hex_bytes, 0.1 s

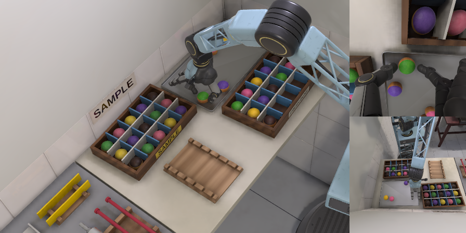R -79 1471 1312, -6 100 5, -80 -7 60, 51, tips 0 -39 176, 30 125 157, 0 35 178, -30 122 160. Base. Camera 1508, -10 77 63, 99 13 0

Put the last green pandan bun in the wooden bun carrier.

803802804800800800B958008118008008008008007ED800800800800800800800
